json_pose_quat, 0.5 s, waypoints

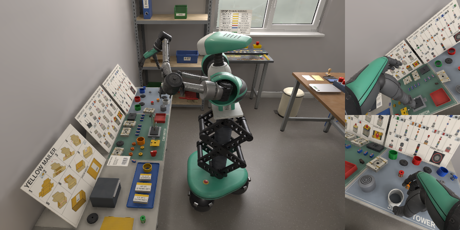R 431 -280 55, 0 39 -92, 100 0 0, 41, tips 15 8 124, 15 86 126, 7 43 74, -10 40 66, -21 39 59. L 497 -9 421, 0 0 -100, -100 0 0, 96, tips 15 12 123, 21 -106 124, 4 -106 125, -13 -107 122, -28 -104 102. Base. Camera 264 1346 942, 6 -83 -55, -100 -6 -1
{"right": {"position": [0.431, -0.280, 0.055], "rotation": [0.140, -0.693, -0.694, -0.139], "gripper": 0.041, "thumb": [0.015, 0.008, 0.124], "index": [0.015, 0.086, 0.126], "middle": [0.007, 0.043, 0.074], "ring": [-0.010, 0.040, 0.066], "little": [-0.021, 0.039, 0.059]}, "left": {"position": [0.497, -0.009, 0.421], "rotation": [0.001, 0.707, -0.707, 0.001], "gripper": 0.096, "thumb": [0.015, 0.012, 0.123], "index": [0.021, -0.106, 0.124], "middle": [0.004, -0.106, 0.125], "ring": [-0.013, -0.107, 0.122], "little": [-0.028, -0.104, 0.102]}, "base": [0.000, 0.000, 0.000]}

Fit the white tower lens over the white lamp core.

{"right": {"position": [0.431, -0.269, 0.027], "gripper": 0.026, "thumb": [0.015, 0.020, 0.124], "index": [0.015, 0.075, 0.126], "middle": [0.007, 0.043, 0.075], "ring": [-0.010, 0.040, 0.065]}, "left": {"position": [0.498, -0.009, 0.420]}}
